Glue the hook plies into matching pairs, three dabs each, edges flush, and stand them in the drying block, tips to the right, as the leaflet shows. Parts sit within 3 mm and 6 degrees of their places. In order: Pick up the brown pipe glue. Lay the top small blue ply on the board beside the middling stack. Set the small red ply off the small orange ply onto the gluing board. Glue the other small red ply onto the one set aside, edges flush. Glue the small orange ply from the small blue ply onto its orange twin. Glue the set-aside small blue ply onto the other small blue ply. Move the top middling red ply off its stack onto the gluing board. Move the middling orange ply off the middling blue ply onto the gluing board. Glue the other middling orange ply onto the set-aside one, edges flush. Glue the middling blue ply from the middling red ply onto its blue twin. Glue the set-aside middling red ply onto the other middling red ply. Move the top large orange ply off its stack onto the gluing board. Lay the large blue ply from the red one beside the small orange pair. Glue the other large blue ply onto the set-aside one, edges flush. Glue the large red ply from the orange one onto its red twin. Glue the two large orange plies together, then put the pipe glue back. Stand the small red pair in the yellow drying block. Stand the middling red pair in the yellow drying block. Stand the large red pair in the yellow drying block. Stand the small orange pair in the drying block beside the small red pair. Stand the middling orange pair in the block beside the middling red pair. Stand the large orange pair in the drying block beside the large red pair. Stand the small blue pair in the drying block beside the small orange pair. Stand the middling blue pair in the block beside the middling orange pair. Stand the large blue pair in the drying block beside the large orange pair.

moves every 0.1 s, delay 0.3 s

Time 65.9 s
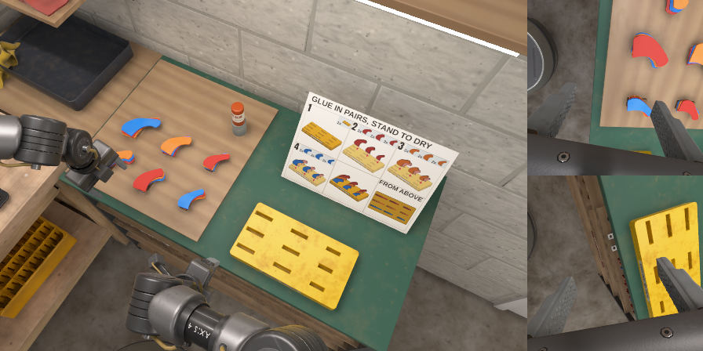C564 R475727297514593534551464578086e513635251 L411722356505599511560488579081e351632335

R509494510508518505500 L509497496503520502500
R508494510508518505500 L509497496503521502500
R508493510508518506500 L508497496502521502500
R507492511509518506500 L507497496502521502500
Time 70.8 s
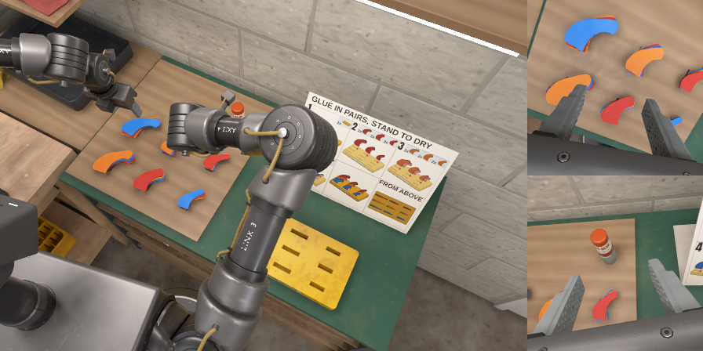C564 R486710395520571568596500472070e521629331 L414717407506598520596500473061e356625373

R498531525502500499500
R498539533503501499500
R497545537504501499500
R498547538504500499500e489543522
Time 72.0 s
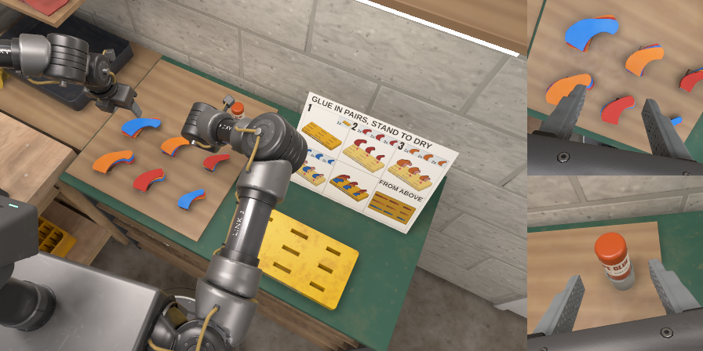C564 R484742422522564573596500471070e512659346 L414717407506598520596500473061e356625373

hold
R502505506
R504511513
R507518520
R508521524
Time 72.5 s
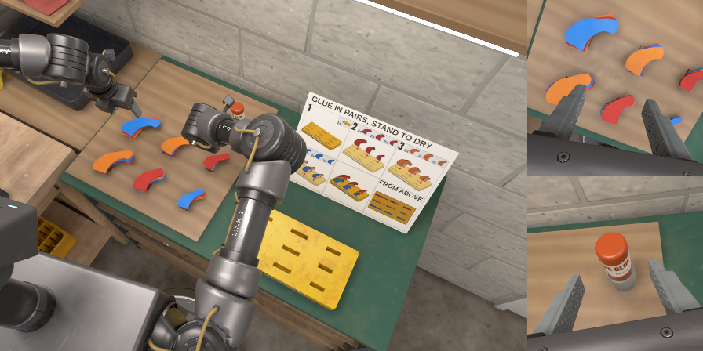C564 R484742422522564573596500471070e512660347 L414717407506598520596500473061e356625373

R508522525e497525504
R507519522e501528502
R505514516e501522500
R504510510e499514502
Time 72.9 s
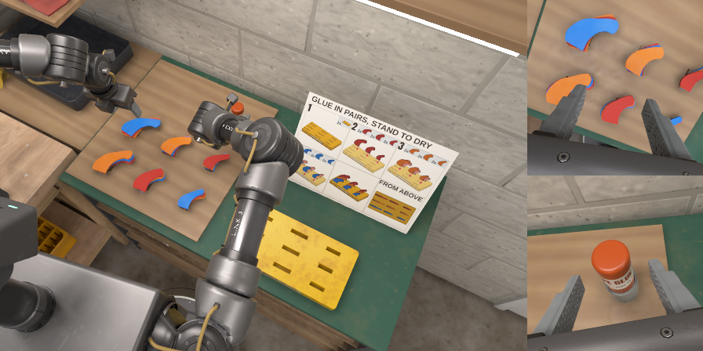C564 R486750430522564573596500471070e510668348 L414717407506598520596500473061e356625373

R501505505e497505502
R501501502
hold
R500499500500500500462
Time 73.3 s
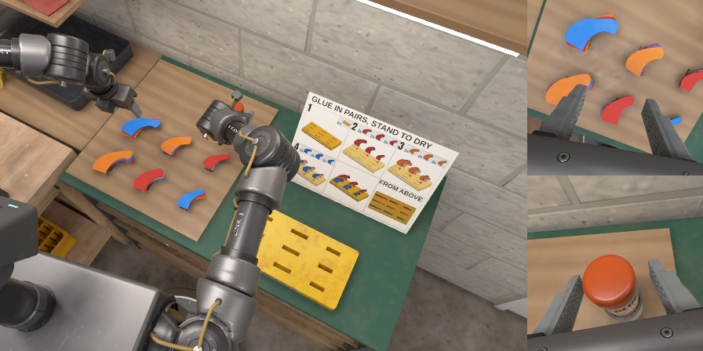C564 R488755436522564573596500471070e510674349 L414717407506598520596500473061e356625373

hold
hold
hold
hold
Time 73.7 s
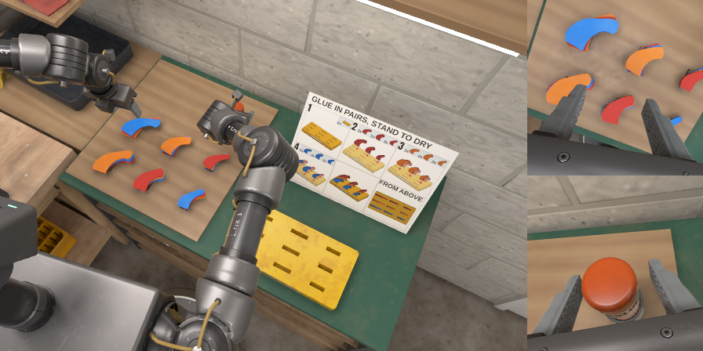C564 R488755437522564573596500471065e510674349 L414717407506598520596500473061e356625373

hold
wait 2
R500493500500500500490 L504505495499501500491
R500485500 L508511489
R500472500 L515520480498502501500
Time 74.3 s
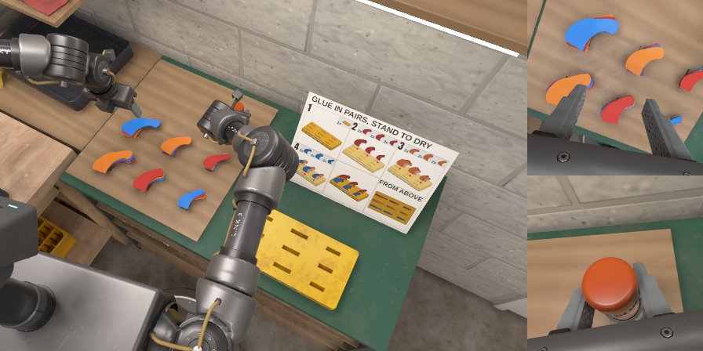C564 R488755437522564573596500471039e510674349 L414717407506598520596500473061e356625373

R501464499 L521526472497504502500
R501461498500499500500 L526531467496505502500
R503465496 L528534465495504502500
R507476491500497500500 L527535464495504502500
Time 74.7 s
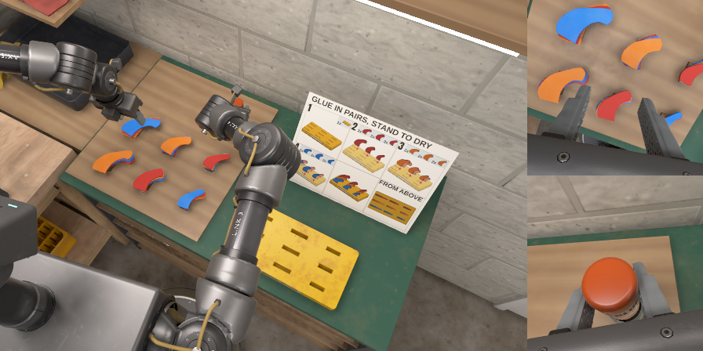C564 R488746437522564573596500471039e511668348 L419724400505598517595500470052e361629375

R513488485500494500500 L527535464495505502500e537520503
R521500475500490500500e542489479 L528535464496505501500
R529506467500487500500e552492472 L529535464496504501500
R533510462500485500500e562502463 L528534464496504502500
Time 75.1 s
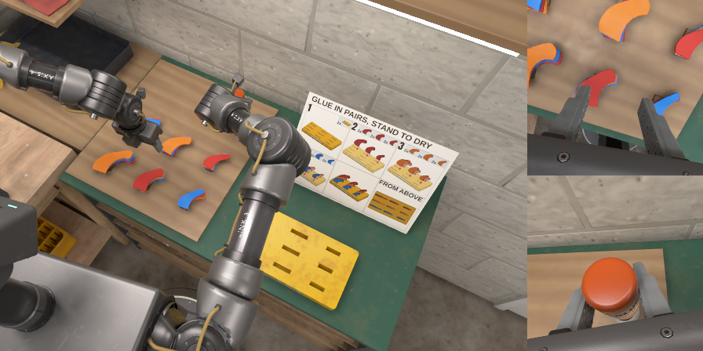C564 R491736433519564574597500475039e518660344 L430737386503599510593501464052e375637378

R532510462500485501500e563513459 L527533465495504502500
R527509467500487501500 L523530469496504501500
R522506473500489500500e542512464 L520525474497504501500
R514504481500492500500e530513472 L513518482498503501500
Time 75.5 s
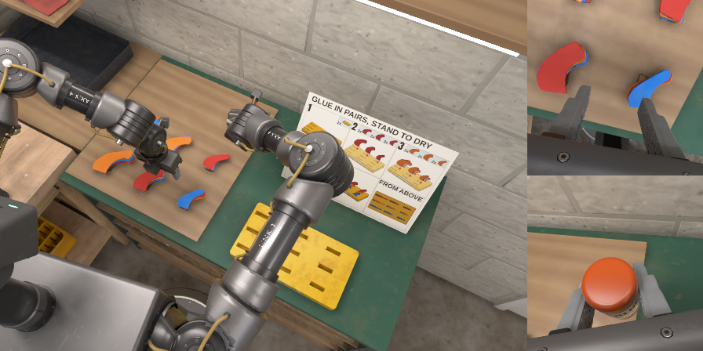C564 R503739420505564576600500493039e540660332 L441751372501600504591501459052e390646378

R509503487500495500500e521512479 L508512488
R505501494 L503506494
L501502498499500499500
hold
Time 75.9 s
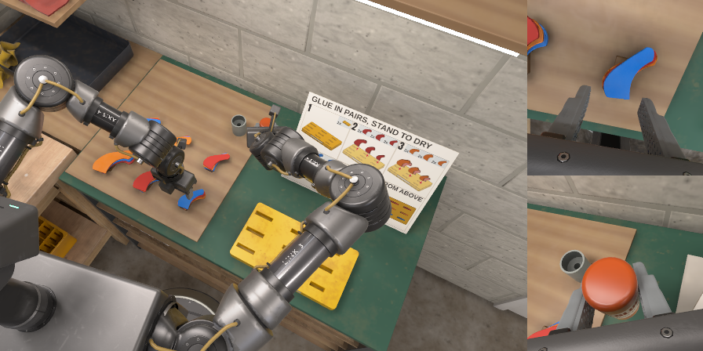C564 R510741411496564577600500505039e553665320 L448759364500600501589501455052e399653376

R499500500
hold
L500504500
L500512501500501501500
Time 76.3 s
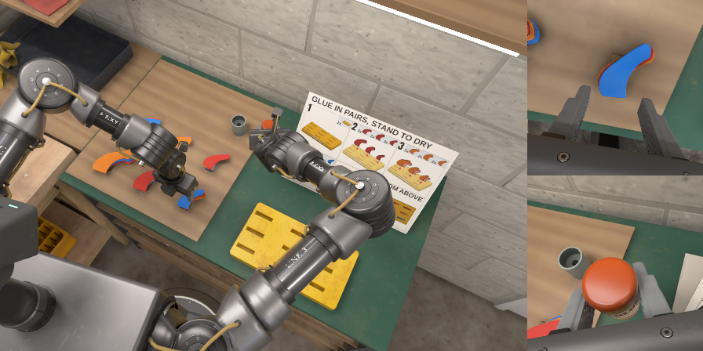C564 R510741411496564576600500505039e554665319 L448760364500600500589500455052e399654376

L499521501
L500526501
L500525500
L500518500
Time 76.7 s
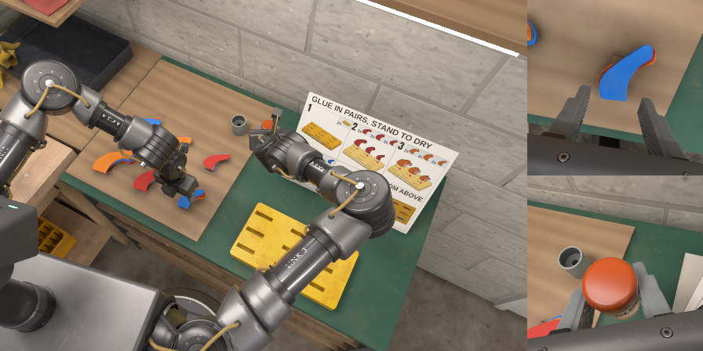C564 R510741411496564577600500505039e554665319 L448764364500600500589500454052e400657376

L500510499
hold
L499501500
hold
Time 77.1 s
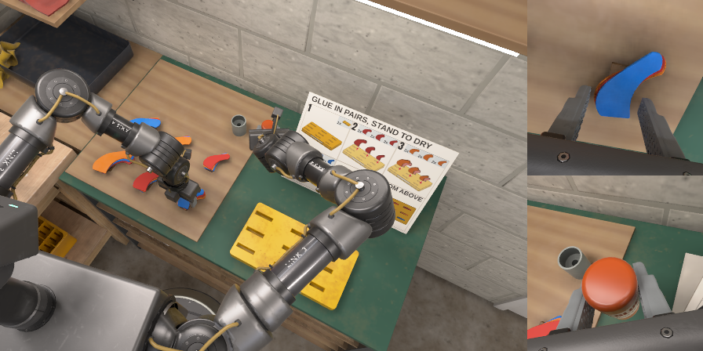C564 R510741411496564576600500505039e554665319 L448772364499600500589500454052e402664377

L500500500500500500481
L500500500
hold
hold
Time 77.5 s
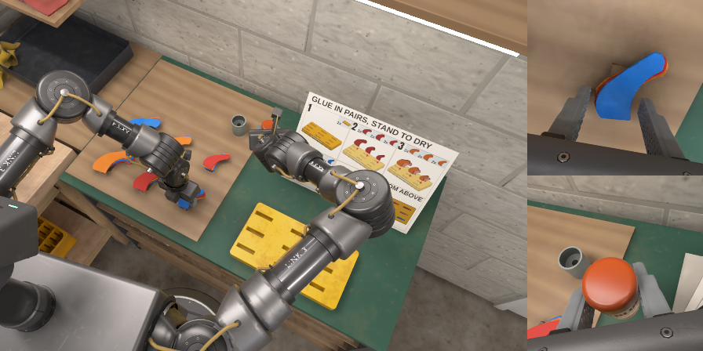C564 R510741411496564576600500505039e554665319 L448772364500600500589500454052e402664377

hold
L500499500500500500492
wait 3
L500491500
L500483502
L500478510
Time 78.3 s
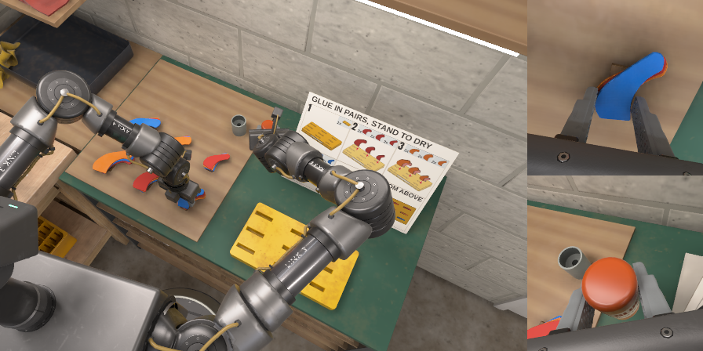C564 R510741411496564576600500505039e554665319 L448772364499600500589500454038e402664377

L500480519500499500500
L500486534
L500495547500498500500e492496503
L501499556500497500500
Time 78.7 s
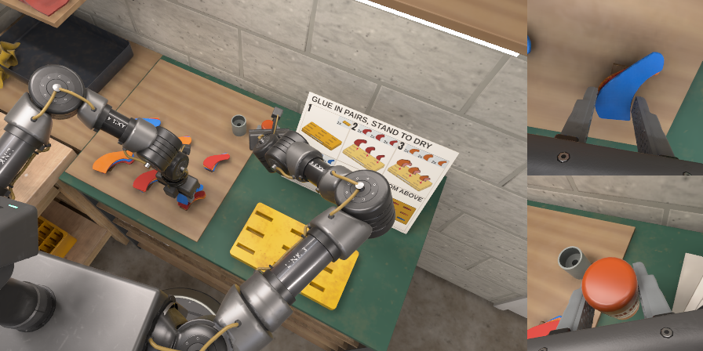C564 R510741411496564577600500505039e554665319 L448765368500600500589500454038e399659377

L502500557
L502500552501498499500e499513503
L501500544501498499500e502515502
L500500533501498500500e502512501
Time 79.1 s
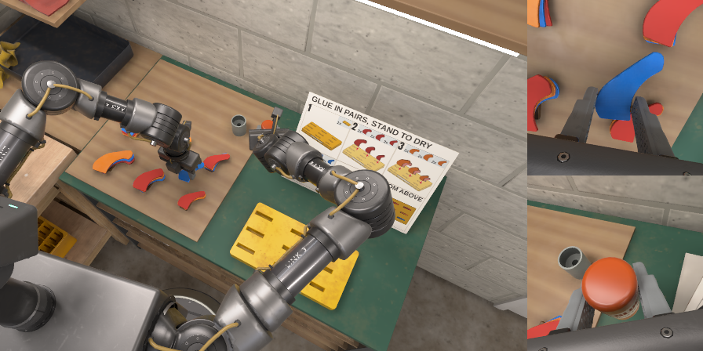C564 R510741411496564576600500505039e554665319 L448763388499600499590500457038e398659378

L500499522e503509500
L500500510
L500500503
hold
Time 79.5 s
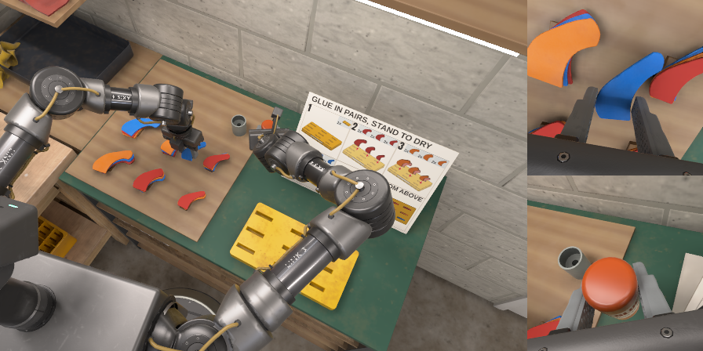C564 R510741411496564576600500505039e554665319 L448763403500600500591500459038e398664379

hold
L499509500
L499518500
L500526500
L500527500e501527502
